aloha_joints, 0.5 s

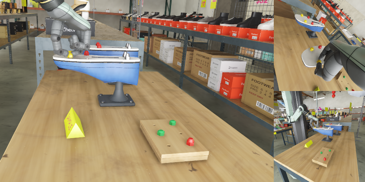R joints -57 -11 128 25 -90 -39, 184 348 160, -1 -1 -100, -22 98 -1, 4, tips 22 39 128, 24 71 131, 8 53 87, -14 48 78. Torso joints 721. Base. Camera 932 64 297, -77 56 -29, 57 82 6
[-0.998, -0.195, 2.238, 0.440, -1.569, -0.680, 0.03, 0.022, 0.039, 0.128, 0.024, 0.071, 0.131, 0.008, 0.053, 0.087, -0.014, 0.048, 0.078, 0.721, 0.000, 0.000, 0.000]

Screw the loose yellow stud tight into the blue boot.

[-1.248, -0.309, 2.326, -0.049, -1.376, 0.066, 0.00, 0.022, 0.046, 0.126, 0.025, 0.062, 0.127, 0.008, 0.053, 0.081, -0.014, 0.049, 0.071, 0.721, 0.000, 0.000, 0.000]
